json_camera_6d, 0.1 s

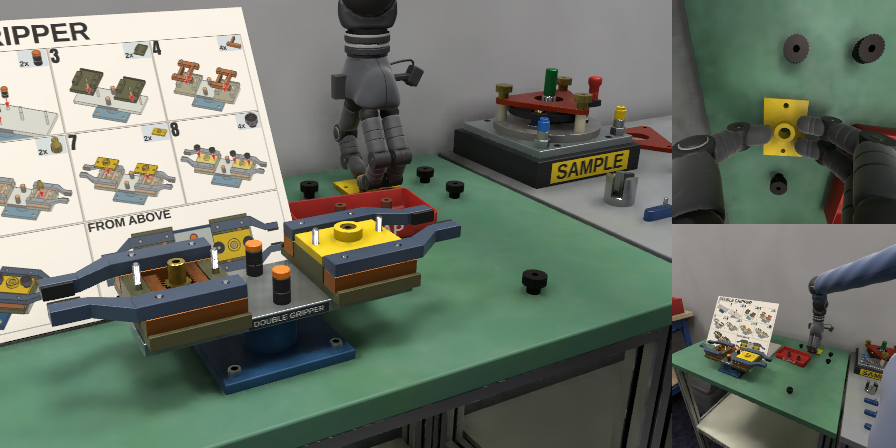R 42 -59 1077, 1 93 38, 41 34 -84, 27, tips 0 -25 158, 15 24 161, -15 24 161. Camera 362, 0 -93 -38
{"arm": {"position": [0.042, -0.059, 1.077], "rotation": [0.912, -0.162, 0.377, 0.411, 0.343, -0.845], "gripper": 0.027, "thumb": [0.000, -0.025, 0.158], "index": [0.015, 0.024, 0.161], "middle": [-0.015, 0.024, 0.161]}}

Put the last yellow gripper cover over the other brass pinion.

{"arm": {"position": [0.042, -0.059, 1.077], "rotation": [0.912, -0.161, 0.378, 0.411, 0.342, -0.845], "gripper": 0.025, "thumb": [0.000, -0.021, 0.158], "index": [0.015, 0.020, 0.160], "middle": [-0.015, 0.020, 0.160]}}
